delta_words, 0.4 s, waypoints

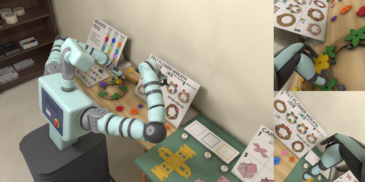R 115 892 1026, 0 100 0, 77 0 64, 61, tips 13 -11 103, 13 89 104, 5 37 63. L -128 1204 1454, 4 100 -1, -97 4 26, 26, tips 13 -13 91, 13 -66 92, 5 -36 59. Base. Camera 1253, 0 66 75, 100 0 0

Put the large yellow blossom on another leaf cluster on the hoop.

R right 0 close 1t500500500i501500500m500500500 L left 27 down 1 away 41 ccw 3 close 3t500499500i500502500m500500500 B500500500
